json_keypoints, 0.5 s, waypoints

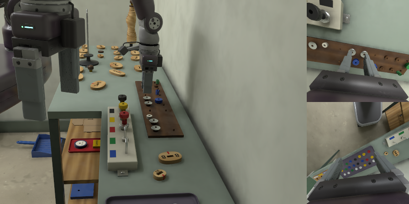R 353 -215 264, 0 0 -100, 0 100 0, 94. L 363 388 67, -1 -1 -100, -33 94 -1, 37. Base. Camera 572 -602 442, -17 91 -39, 98 20 5
{"right": {"points": [353.3, -215.0, 384.3, 353.1, -271.8, 264.3, 353.1, -157.8, 264.4]}, "left": {"points": [364.4, 389.0, 187.3, 353.9, 414.7, 67.1, 372.7, 360.9, 67.5]}, "base": [0.0, 0.0, 0.000]}

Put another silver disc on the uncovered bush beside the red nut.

{"right": {"points": [353.3, -214.7, 384.3, 353.1, -271.7, 264.3, 353.1, -157.7, 264.3]}, "left": {"points": [362.4, 413.1, 164.4, 352.8, 440.6, 44.5, 371.7, 386.8, 44.2]}, "base": [-0.2, 0.0, 0.000]}
